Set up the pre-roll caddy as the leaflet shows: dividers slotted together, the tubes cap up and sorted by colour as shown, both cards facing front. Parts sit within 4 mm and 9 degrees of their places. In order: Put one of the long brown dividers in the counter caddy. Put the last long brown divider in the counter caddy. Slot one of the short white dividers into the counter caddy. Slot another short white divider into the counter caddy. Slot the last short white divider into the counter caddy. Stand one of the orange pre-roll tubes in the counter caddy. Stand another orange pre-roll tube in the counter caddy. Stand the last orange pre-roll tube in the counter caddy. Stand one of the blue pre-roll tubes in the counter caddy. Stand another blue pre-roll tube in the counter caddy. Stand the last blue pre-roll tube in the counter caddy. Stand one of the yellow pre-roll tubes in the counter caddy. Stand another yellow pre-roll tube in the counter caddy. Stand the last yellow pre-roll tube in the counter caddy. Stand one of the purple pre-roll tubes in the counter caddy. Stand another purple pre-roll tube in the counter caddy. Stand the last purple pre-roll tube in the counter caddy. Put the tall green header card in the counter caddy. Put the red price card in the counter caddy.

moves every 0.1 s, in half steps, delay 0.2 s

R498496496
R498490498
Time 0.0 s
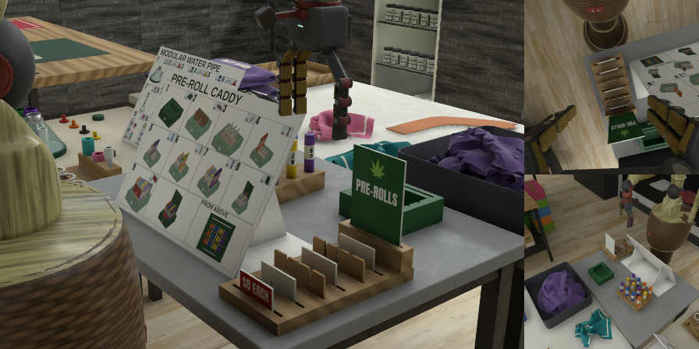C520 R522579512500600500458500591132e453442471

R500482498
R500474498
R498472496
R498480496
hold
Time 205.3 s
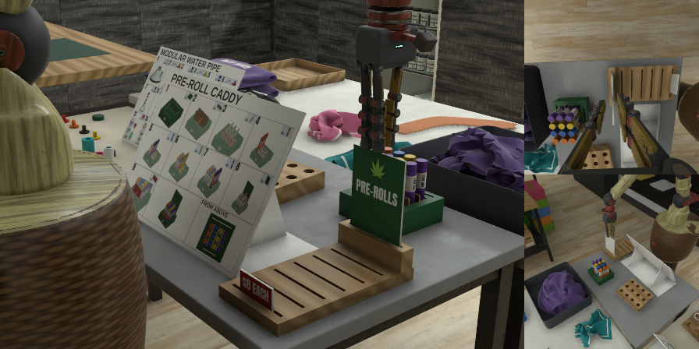C520 R551590537500600500421500438024e473456507

hold
R500500500
hold
R498496498
hold
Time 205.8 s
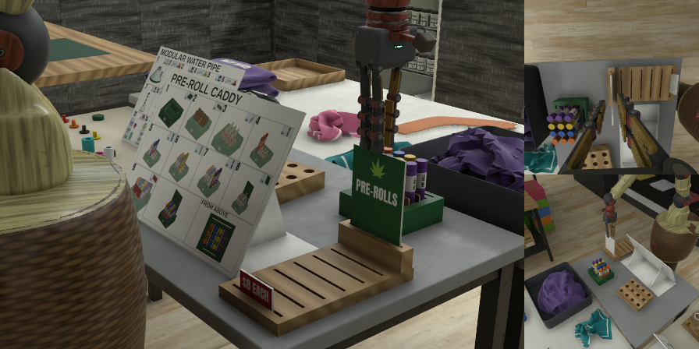C520 R550590536500600500421500438024e473456508

R498506496
R498522498500502500500
R498534498
R500538498
R498530498502500500476
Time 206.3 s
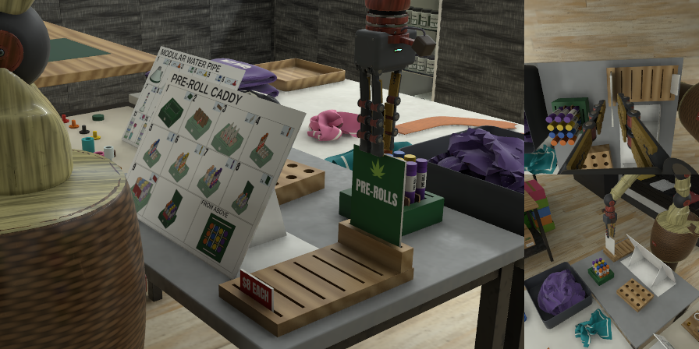C520 R550593536500600500421500439024e474457508

R498514498
hold
hold
hold
R498498498
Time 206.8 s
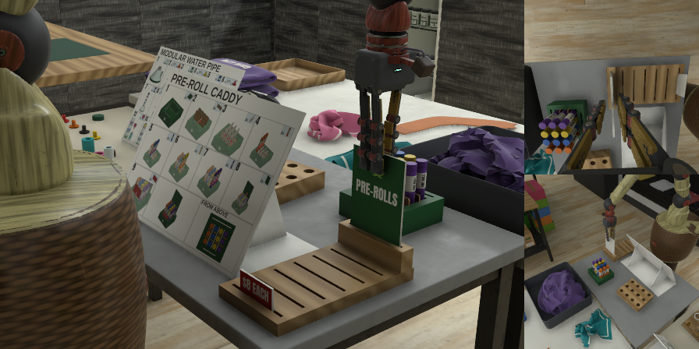C520 R551599536500600500421500439023e477460509

hold
hold
R498490498
R498478498
R500456498
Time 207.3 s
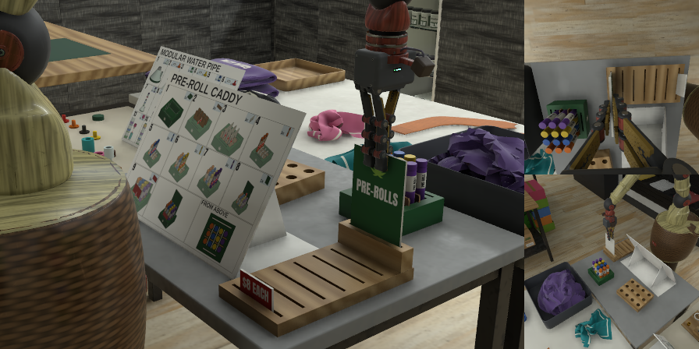C520 R550599536500600500421500439003e477460509

R498436498
R498430498
R498440498
R500456498
R500474498
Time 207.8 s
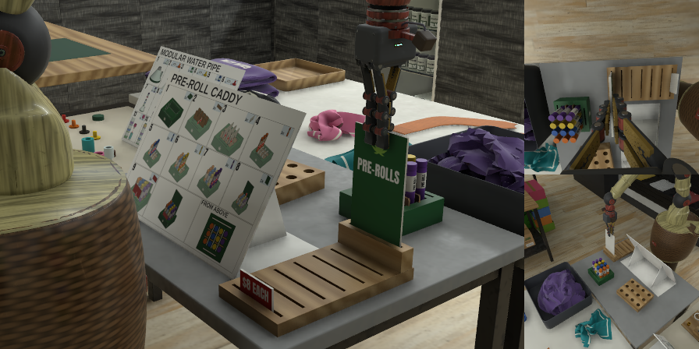C520 R550588536500600500421500439003e472455507

R500488498
hold
R498494498
hold
hold
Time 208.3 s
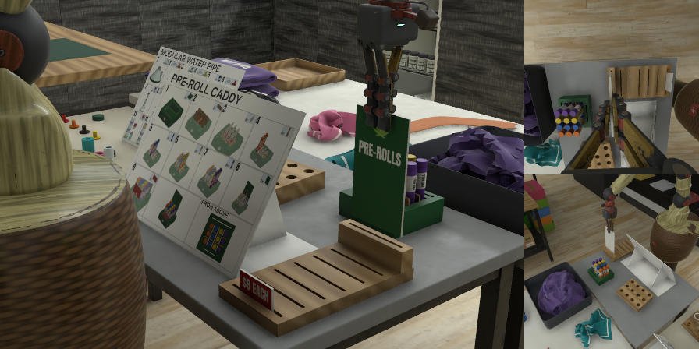C520 R551582536500600500421500439003e470453506

R498484500
R502470504
R510448522
R517436542
R529440565
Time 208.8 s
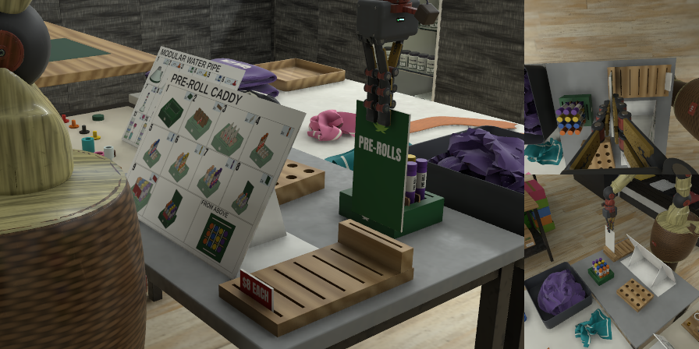C520 R551579537500600500421500439003e468452506

R534456581
R538470591500500500500
R540476593
R540480591
R540480591
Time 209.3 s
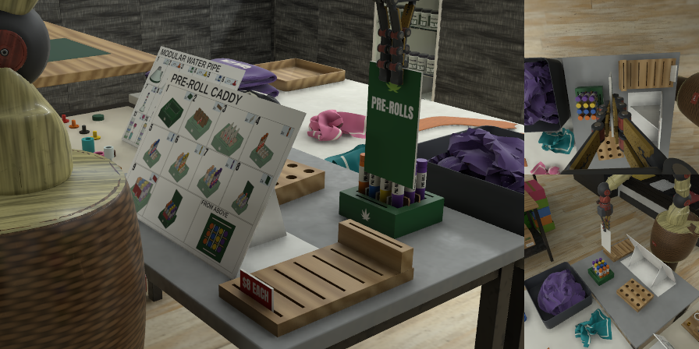C520 R558566555500600499421499439003e472454513

R540482591
R540484591
R540492591
R538500589
R530518573
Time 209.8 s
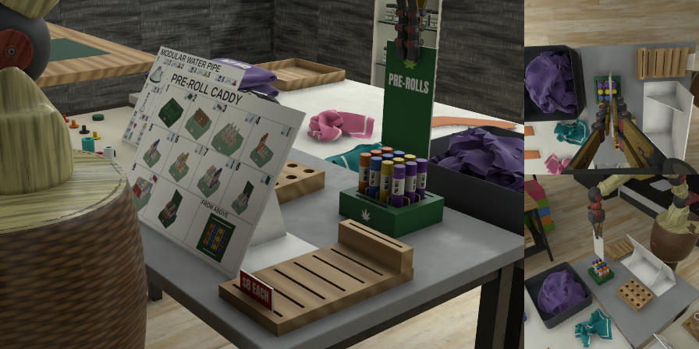C520 R568562577500600499421499439003e482465527

R523538551
R511562524
R502576504
R496578494
R496568494
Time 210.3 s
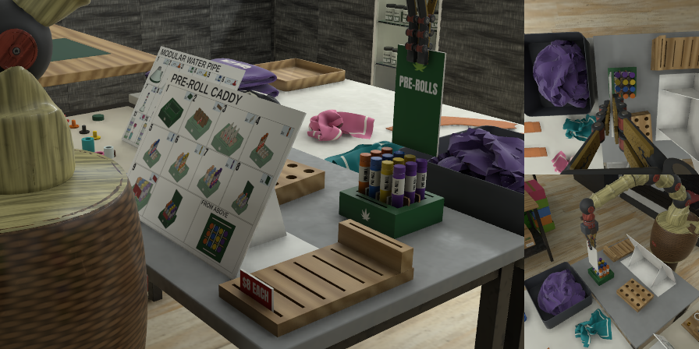C520 R577570598499600499421499439003e491481538

R498548496
R498530496
R498514496
R498504494
hold
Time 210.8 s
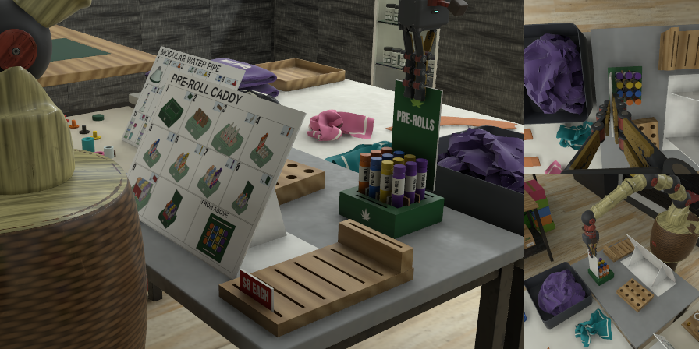C520 R577586598500600500421500439003e493485540

R498496496
hold
hold
hold
hold
hold
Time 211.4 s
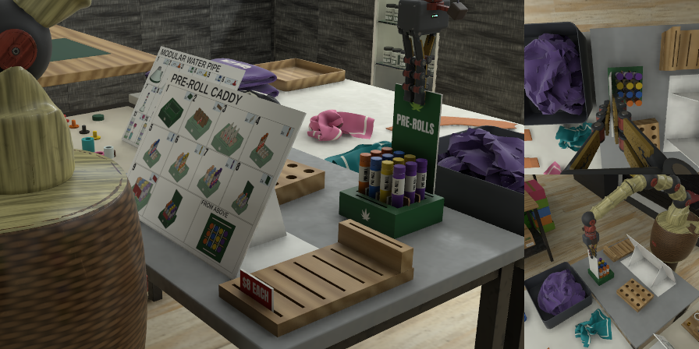C520 R577587597500600500421500439003e494486540

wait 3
R496498496
R494500494
R496502496
hold
R502500500
hold
R500502498
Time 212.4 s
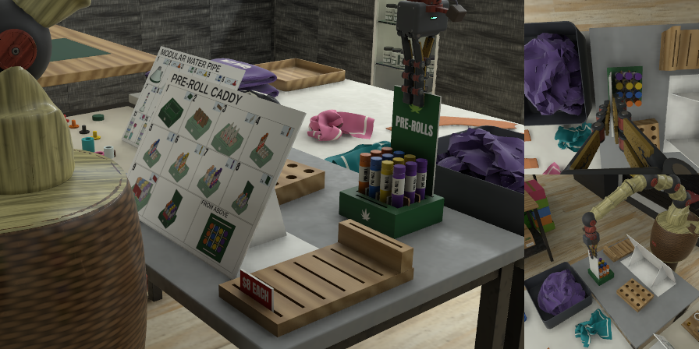C520 R576588597500600500421500439003e494486540

R496504494
hold
hold
hold
R498512498
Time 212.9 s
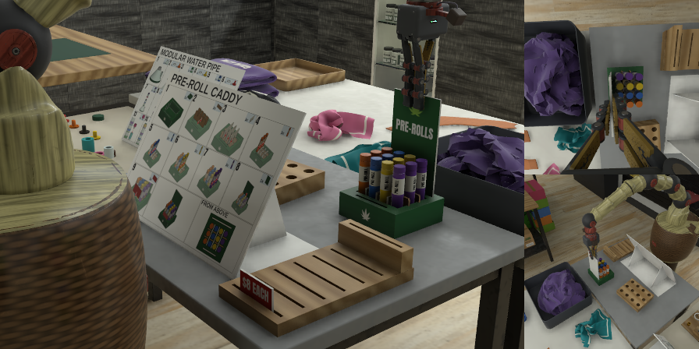C520 R577590597500600500421500439003e494486540

R498528498
R498532496
R498520496
R498508496
hold
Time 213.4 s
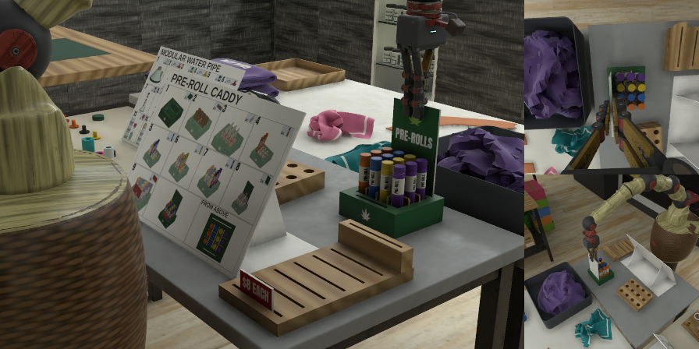C520 R577595597500600500421500439003e495488540

hold
R498498496500500500514
R498498498500500500510
hold
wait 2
R498496496
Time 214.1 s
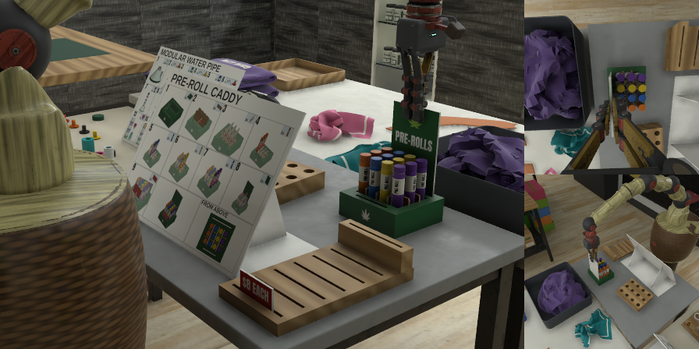C520 R577596597500600500421500439003e495489541

hold
hold
hold
hold
R498482498
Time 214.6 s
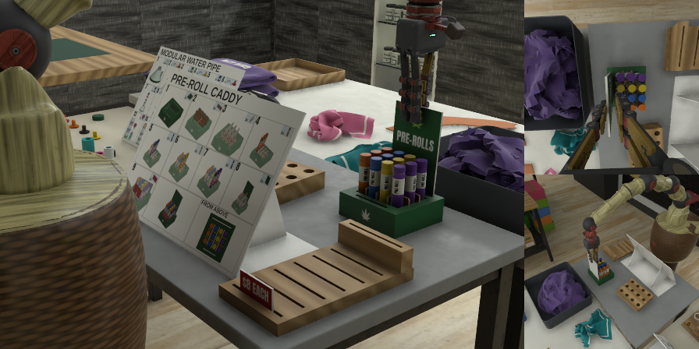C520 R577596597500600500421500439016e495489541

R498464496500498500504
R496436494
R490422486500500500500
R477428465
R461456441
R448488423
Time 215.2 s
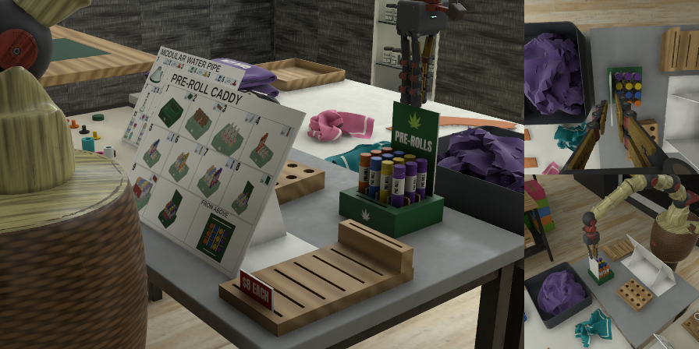C520 R576585596500600500421500438016e492483539

R442508413
R438524409
R440530411
R440532413
R440532413
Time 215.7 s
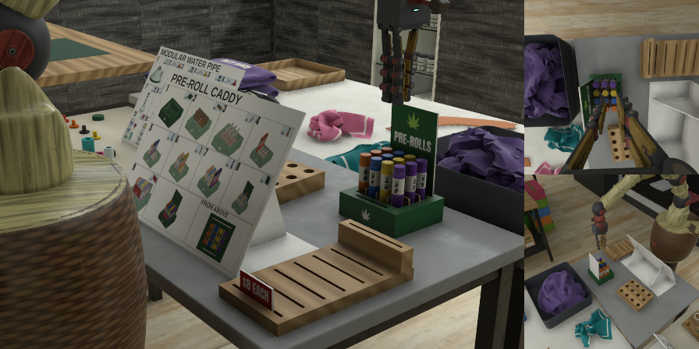C520 R563583577501600500421501439020e482467527

R440532413
R440532411
R440530411
R440532411
R440532411
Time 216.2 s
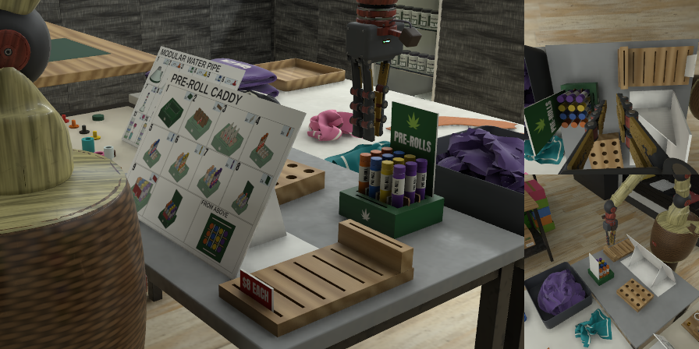C520 R548593555500600500421501438020e473459516

R440532411
R440532413
R438532413
R440532413
R440532411
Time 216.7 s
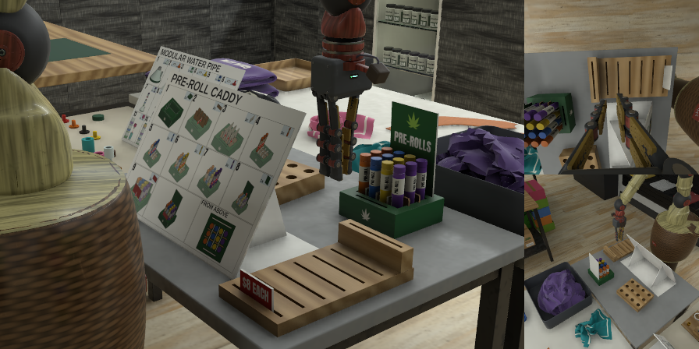C520 R532602532500600501421501439020e467455506

R440532411
R440532413
R440536415
R444542419
R450552427
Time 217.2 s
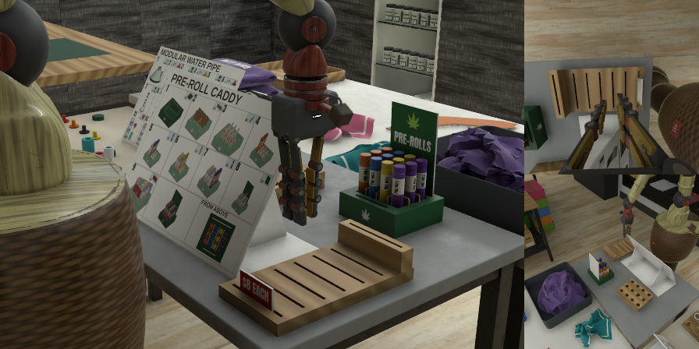C520 R517612509500600501421500438020e463453496

R459556441
R475550465
R488536486
R498520498
R498508500
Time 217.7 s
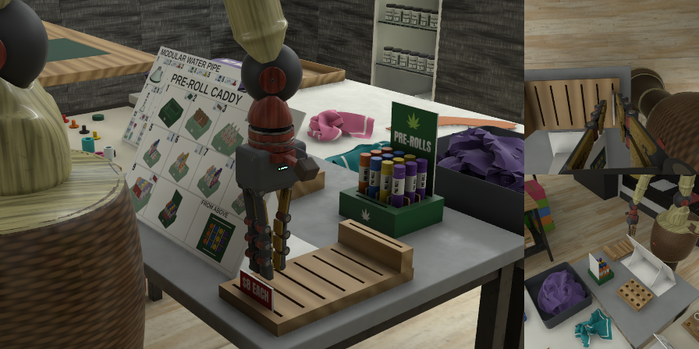C520 R505625492500600501421500438020e468459489

R498502500
hold
hold
hold
hold
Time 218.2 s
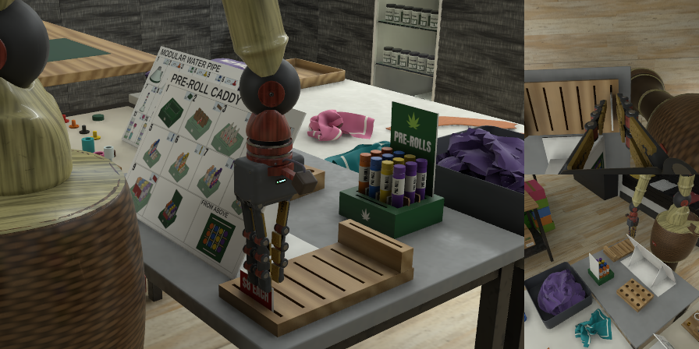C520 R505629492500600500421500438020e471461489

R500498502
hold
R498498502
hold
hold
hold
